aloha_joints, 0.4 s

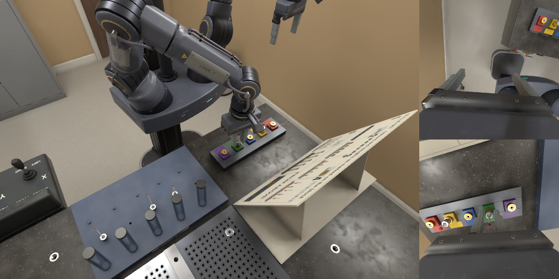R joints -12 39 14 99 -33 57 61, 450 -60 62, 0 0 -100, -26 -97 0, 23. L joints -13 -10 -11 109 -22 82 5, 311 301 239, 0 0 -100, 0 -100 0, 110. Torso joints 495. Base. Camera 762 -464 664, -48 43 -77, 67 74 0
[-0.228, -0.179, -0.198, 1.901, -0.389, 1.439, 0.089, 1.00, -0.215, 0.683, 0.250, 1.725, -0.580, 0.988, 1.066, 0.20, 0.495, 0.000, 0.000, 0.000]

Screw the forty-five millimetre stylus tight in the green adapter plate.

[-0.228, -0.179, -0.198, 1.901, -0.389, 1.439, 0.089, 1.00, -0.076, 0.719, 0.449, 1.721, -0.715, 1.055, 0.287, 0.20, 0.495, 0.000, 0.000, 0.000]
